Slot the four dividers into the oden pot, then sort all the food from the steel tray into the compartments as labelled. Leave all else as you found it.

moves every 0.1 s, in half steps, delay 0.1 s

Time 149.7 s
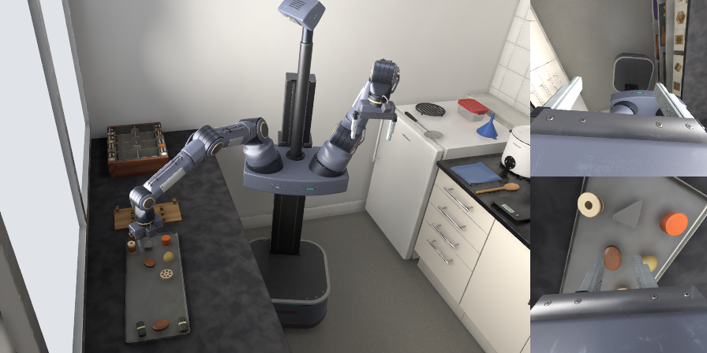C534 R407801559500600501575499566044e457715612 L597689590500600500400500501110e618658661

hold
hold
hold
R501496503500500500500
R501500503
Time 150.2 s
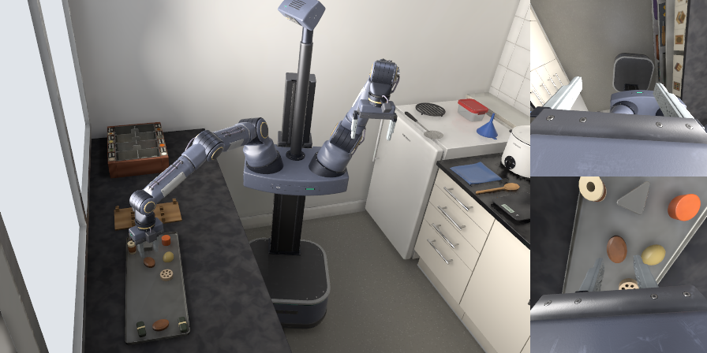C534 R408801557500600500576500565044e457716611 L597689590500600500400500501110e618658661

R499512502
R499528502
R499546502
R499554502500502500500
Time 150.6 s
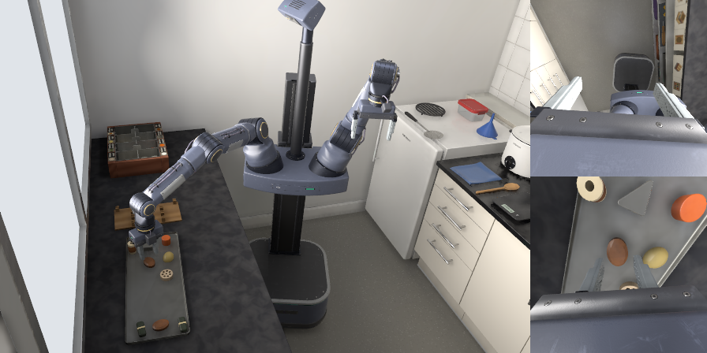C534 R407807556500600500576500565044e456720611 L597689590500600500400500501110e618658661

R499546502
R501530503
R501514503
hold
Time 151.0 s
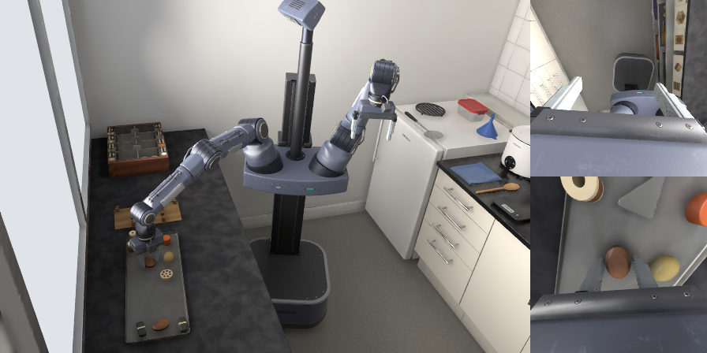C534 R407814557500600501577500564044e455725610 L597689590500600500400500501110e618658661

hold
R502496501500500500497
R502496501500500500496
R501498503
hold
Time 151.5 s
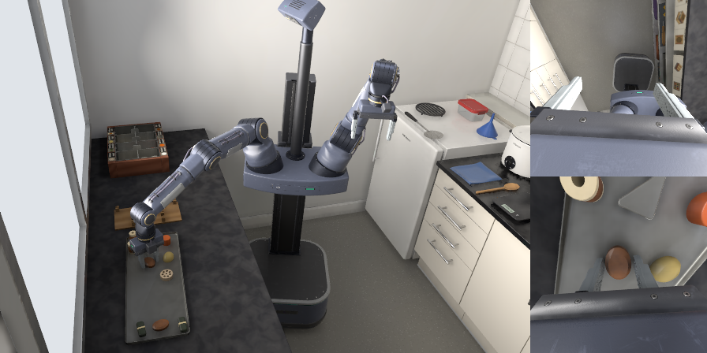C534 R407814556500600501577500564040e455725610 L597689590500600500400500501110e618658661

R501498503500500500497
hold
R503498502499500502497
hold
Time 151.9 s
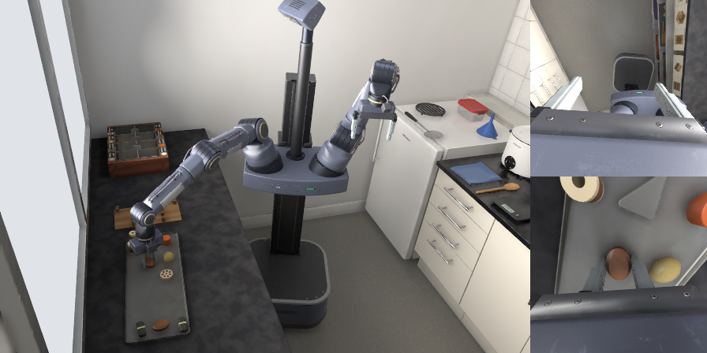C534 R407814556500600501577500564037e455725610 L597689590500600500400500501110e618658661

hold
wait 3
R499498502
R498498503
hold
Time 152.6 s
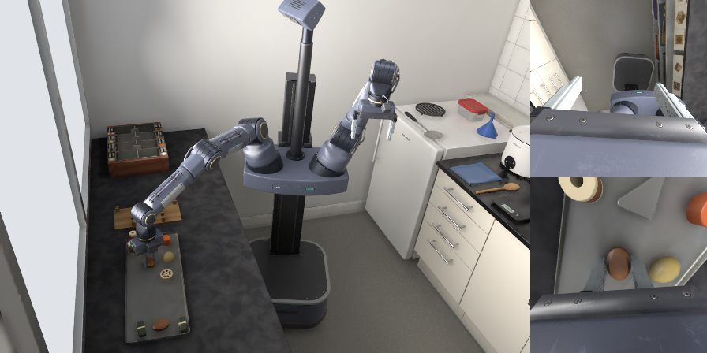C534 R407814557500600500577500564036e455725610 L597689590500600500400500501110e618658661

hold
hold
R502478501
R502454504
R502428504
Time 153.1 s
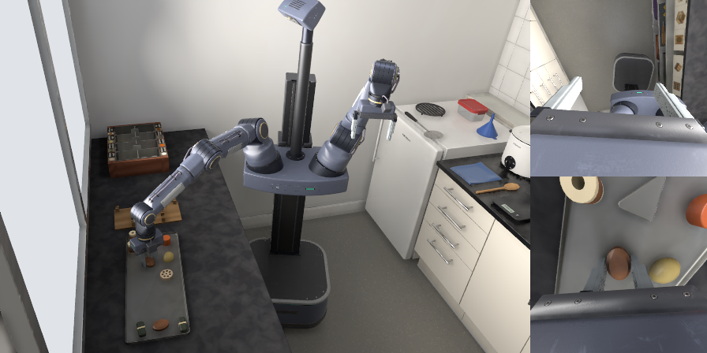C534 R407812557500600500577500564036e456722611 L597689590500600500400500501110e618658661

R500422512
R494436538501496498500
R487458571501492498500e508430523
R481474605500490500500
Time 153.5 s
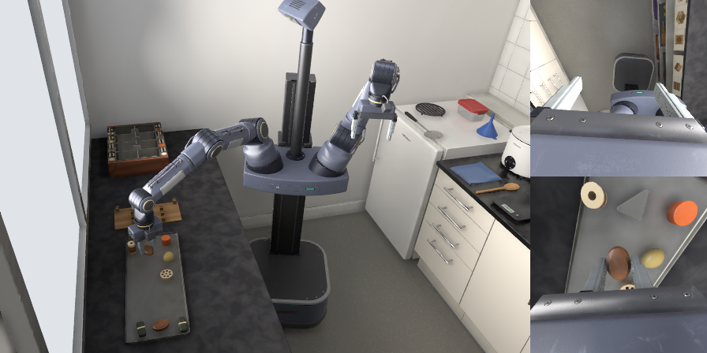C534 R406799562500600500576500565036e457709614 L597689590500600500400500501110e618658661

R478478626500488500500
R478480635500488500500
R474482637500488500500
R475484636500486500500
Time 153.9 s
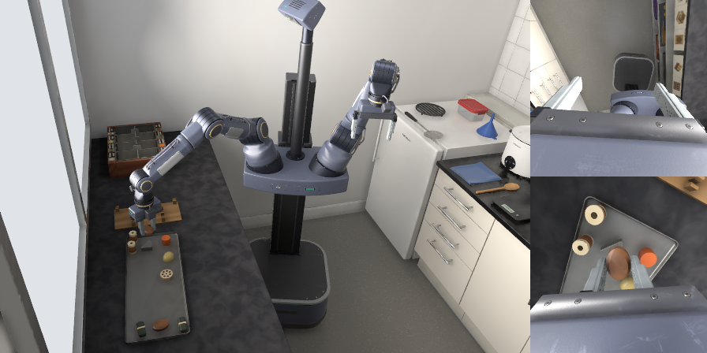C534 R400795587500600500570500571036e455692625 L597689590500600500400500501110e618658661

R476484634501486498500
R477482632503488499500
R476482634502488501500
R476482634500488500500
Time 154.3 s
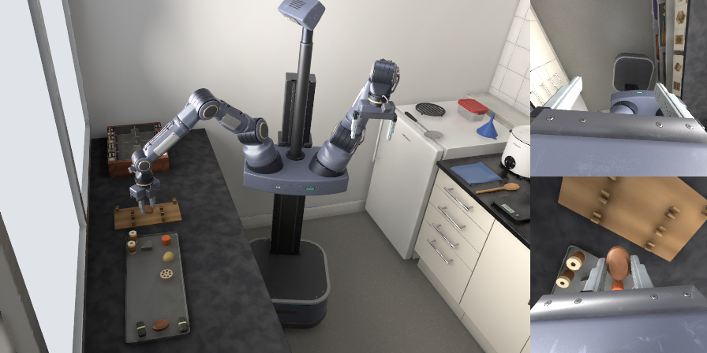C534 R395792614500600500563500578036e450682638 L597689590500600500400500501110e618658661

R477482637500488500500
R475482636500486500500
R477484632500486500500
R476482634502488501500
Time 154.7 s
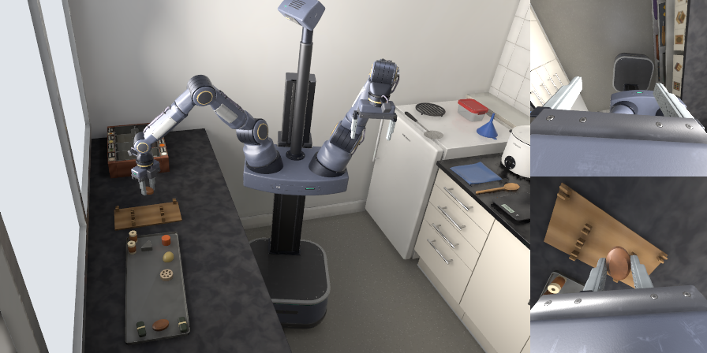C534 R389788642500600499555500583036e446677652 L597689590500600500400500501110e618658661

R475482636502488501500
R475484636501488498500
R476484634501486498500
R476486634500486500500
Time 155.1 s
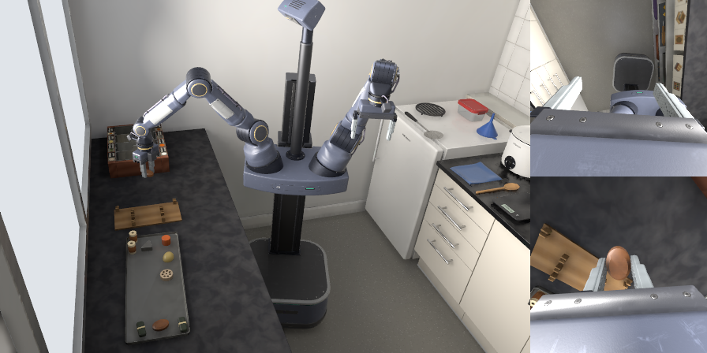C534 R383785669500600500548500588036e442676663 L597689590500600500400500501110e618658661

R477486632500488500500
R476490638502488501500
R476492634502486501500
R477496632500486500500
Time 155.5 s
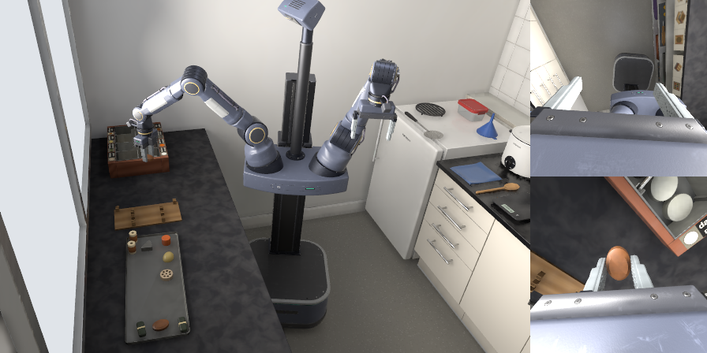C534 R378783697500600500539500592036e435680673 L597689590500600500400500501110e618658660

R475496636500488500500
R477498632500488500500
R477498637502486501500
R476500634499486502500
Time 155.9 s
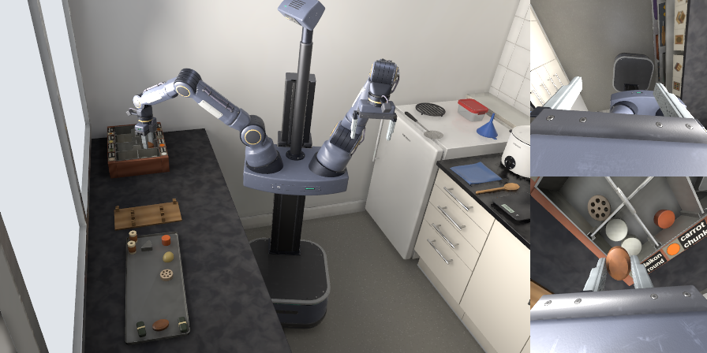C534 R372783724501600500531500595036e427689685 L597689590500600500400500501110e618658660

R477498637499488502500
R477498628500488500500
R480498615502488501500
R485500591
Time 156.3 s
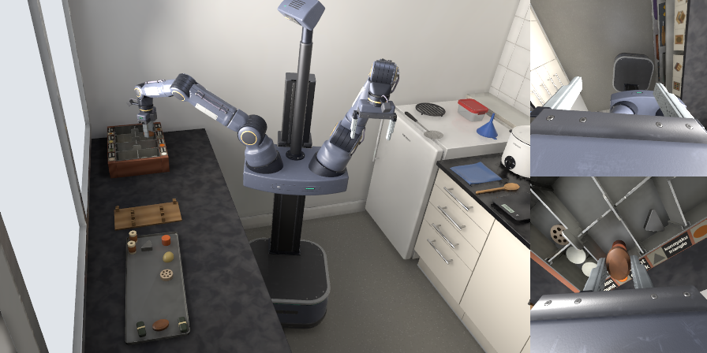C534 R367783751501600500522500598036e422703703 L597689590500600500400500501110e618658661

R490498561501494503500
R494496527
hold
R500498500
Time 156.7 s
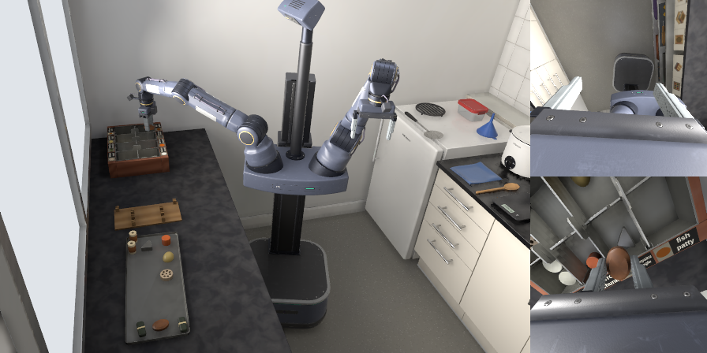C534 R364783762500600500518500598036e422708710 L597689591500600500400500501110e618658661

hold
B499500500
B491497500
B476492500
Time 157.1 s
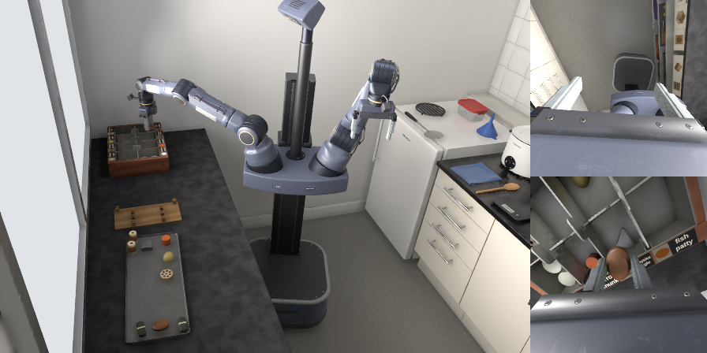C534 R364783762500600500518500598036e421708711 L597690591500600500400500501110e617658662

B462488500
B454485500
B456486499
B465489499
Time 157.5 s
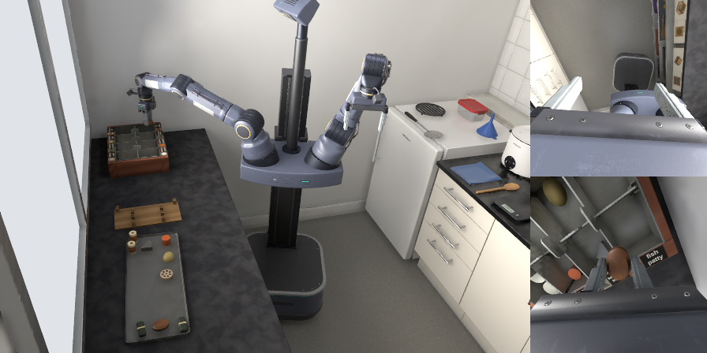C534 R359783781500600500518500598036e416708729 L591689610500600500400500501110e612658679

B481494500
hold
hold
hold
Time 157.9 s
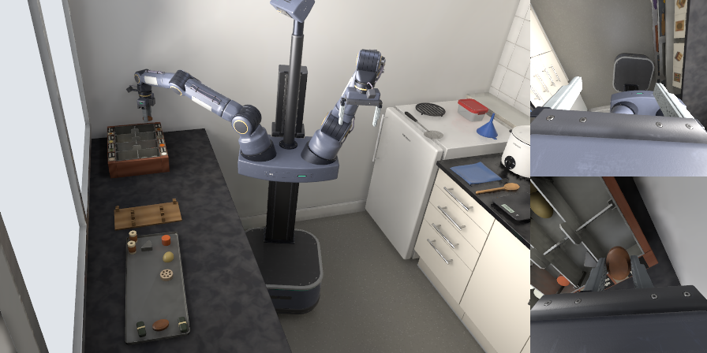C534 R357783784500600500518500598036e414708733 L590689613500600500400500501110e611658683

hold
hold
hold
R503498499
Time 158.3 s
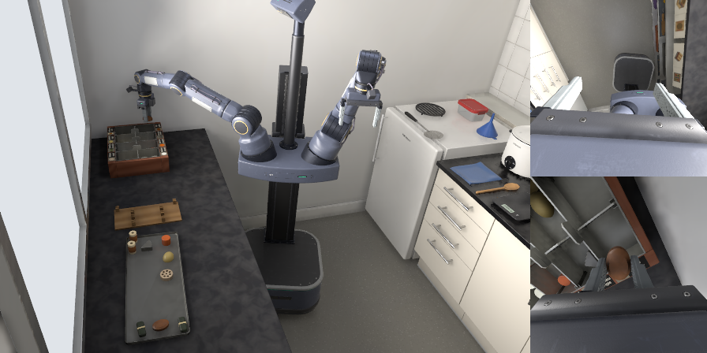C534 R357783785500600500518500598036e414708733 L590689613500600500400500501110e611658683

hold
hold
R502516501
R500536500
R500556500
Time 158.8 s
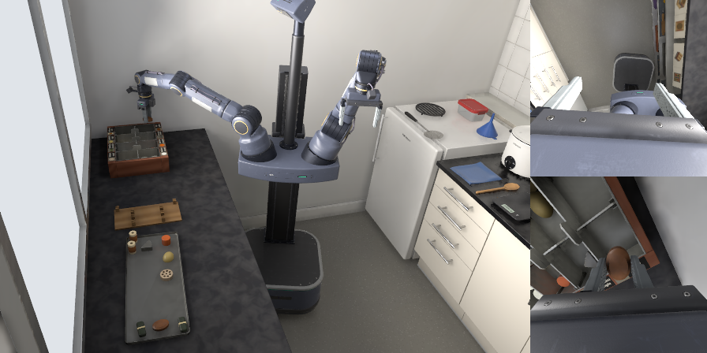C534 R357787785500600500518500598036e414710734 L590689613500600500400500501110e611658683

R502562501
R505566503
R506562506
R508556507
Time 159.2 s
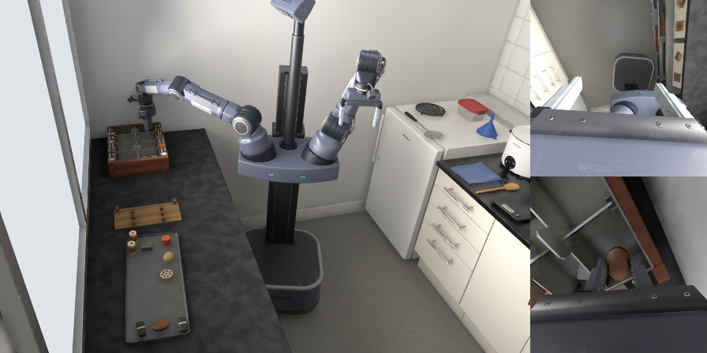C534 R357800785500600500518500598036e412716735 L590689613500600500400500501110e611658683

R508554507
R503540502
R502528501500500500505
R503514499
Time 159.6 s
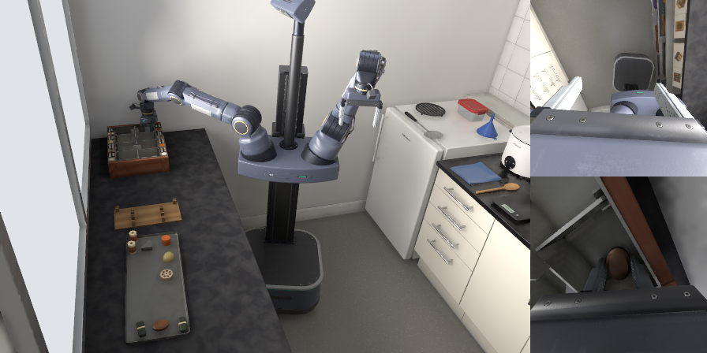C534 R358809786500600500518500598036e411722736 L590689613500600500400500501110e611658683

R502504501
hold
hold
hold
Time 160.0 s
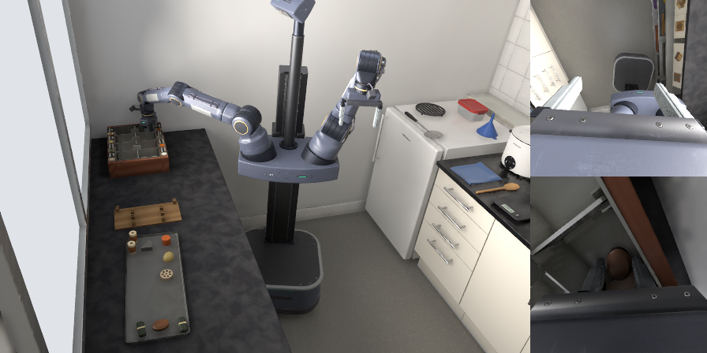C534 R358810786500600500518500598040e411722736 L590689613500600500400500501110e611658683

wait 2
R503478502
R503452502
R503414502
R504392500
R506390494
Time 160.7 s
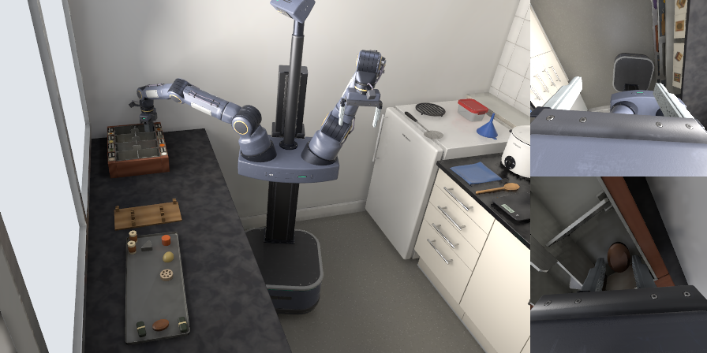C534 R358798786500600500518500598041e413713735 L590689613500600500400500501110e611658683

R507414479500496500503
R514442443500490500500
R527466409498484499500
R534482381498480499500
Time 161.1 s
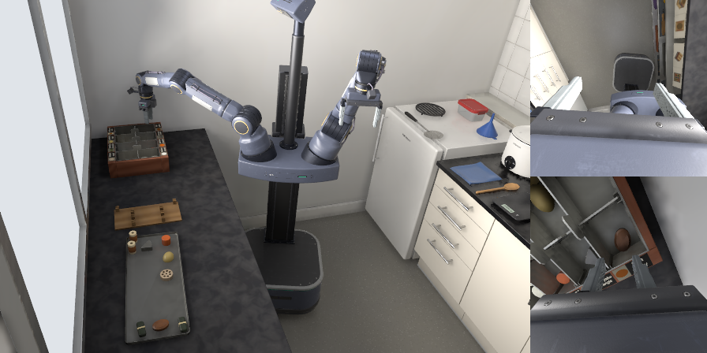C534 R360783779499600500514500599044e416699725 L590689613500600500400500501110e611658683

R538492370500476500500
R539498368500476500500
R540500366501476498500
R540500366501476498500
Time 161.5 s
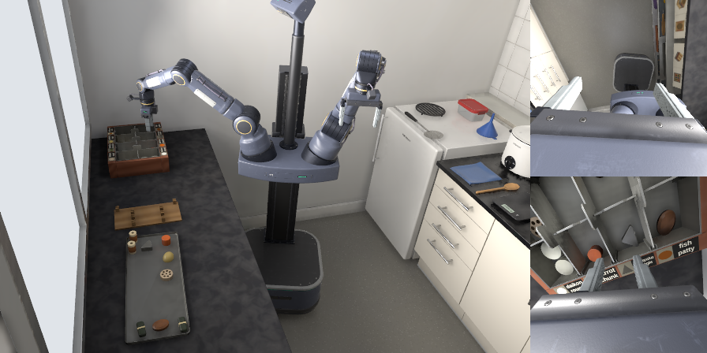C534 R368781752499600500497500600044e425683709 L590689613500600500400500501110e611658683

R539498368498476499500
R541498369498476499500
R540498366498478499500
R538498365500476500500
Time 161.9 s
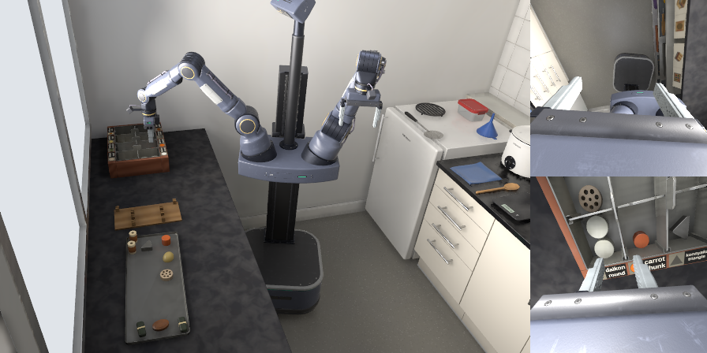C534 R376781724500600500480499598044e434673700 L590689613500600500400500501110e611658683

R535498366500476500500
R526502363500476500500
R512506362498478499500
R501512362498478499500
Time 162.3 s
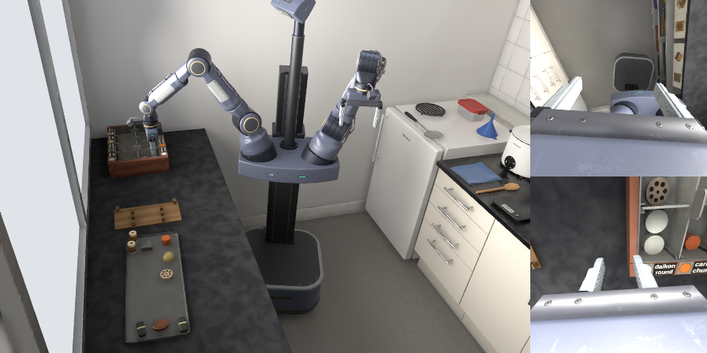C534 R383782696499600501464499593044e440670694 L590689613500600500400500501110e611658683

R498514367498478499500
R509516364500476500500
R523518371500478500500
R537518367499476502500
